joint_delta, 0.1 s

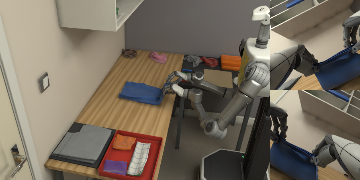R joints -6 -7 10 107 -124 25 127, 603 -189 124, 76 19 -62, 64 -1 77, 0, tips 17 39 135, 26 54 136, 7 56 137, -11 52 132. L joints 25 19 -65 97 -58 -61 97, 605 -40 124, 75 -20 -63, -64 1 -77, 0, tips 17 -41 135, 26 -56 136, 9 -58 137, -11 -51 132. Torso joints 756. Base. Camera 425 1663 1195, 20 -83 -53, -97 -24 0

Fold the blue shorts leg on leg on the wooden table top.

R512528470494485461535500t506545476i492473485m498483491r500500500 L508514507498485510515500t507455474i492528485m496518490r500499500 B500500500
